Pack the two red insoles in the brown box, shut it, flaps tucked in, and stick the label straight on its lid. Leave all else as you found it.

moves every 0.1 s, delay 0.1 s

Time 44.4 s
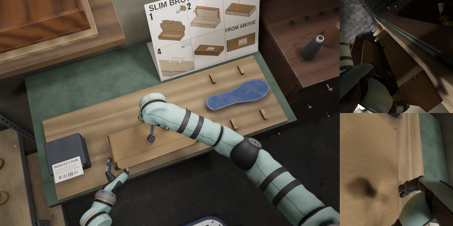C567 R487729335543590496421539548080t512492603i518586605m503586605e553692298 L453729304467517593407507465019t513476604i518445605m504445605e437728183

L515491463500501499500t500494500i500505500m500504500
L519489460499502498500
L522488471497503494500t500494500i500505500m500504500e509499478
Rt505503500 L522488489494506489500t500496500i500505500m500504500e502501499
R501502502 L522489501492507485500t500499500i500501500m499500500
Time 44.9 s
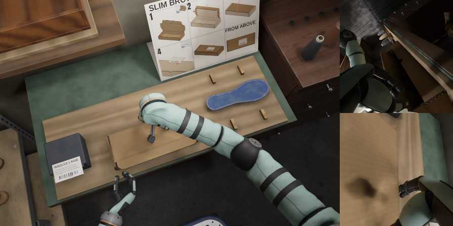C567 R487729335543590496421539548079t512494604i518586605m503586605e553692298 L463724287471523593406512468009t513471605i518450605m504449605e441728170

R501503503 L520490505492504484500t501493497i499505498m500502499
R502504502 L518492505492500484500t500499500i500502500m500502500
R502505501t502504501 L515493505492497484500t500497499i500502499m500501500
R502506500 L513493505492495484500t501493497i500505498m500502499
R502506500t500505501 L511495506493493485500t501486495i499508497m500504499
